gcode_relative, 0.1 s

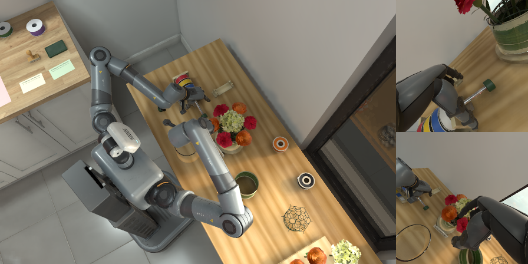R 350 -113 322, 0 1 -100, 100 -1 0, 31, tips 17 13 123, 26 79 125, 6 44 75, -13 40 67. L 508 94 84, 5 6 -100, -95 31 -3, 69, tips 17 12 122, 29 -103 125, 6 -44 76, -13 -40 67. Base. Camera 42 -502 1558, 22 30 -93, 73 -68 -4

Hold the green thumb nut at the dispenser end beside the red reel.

T2 G91 G1 X-1.1 Y0.3 Z16.3 A2.4 B0.2 C2.7 S57.3
T2 M100 (thumb) 0.0 -4.5 0.0
T2 M100 (index) -0.5 4.6 -0.5
